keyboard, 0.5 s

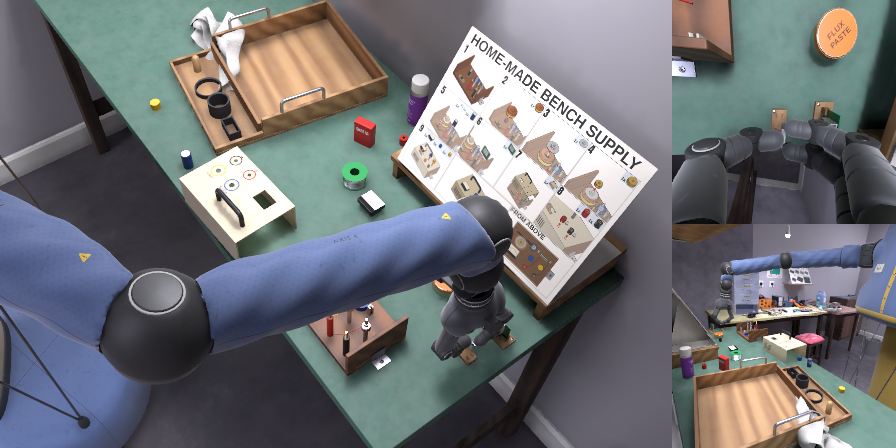R 228 1108 571, 12 99 7, 81 -14 57, 0, tips 0 -12 158, 15 10 160, -15 9 160. Base. Camera 1159, 0 80 59, 100 0 0

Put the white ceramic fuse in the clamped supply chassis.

> a54 r60 w16 k1 e1 l16
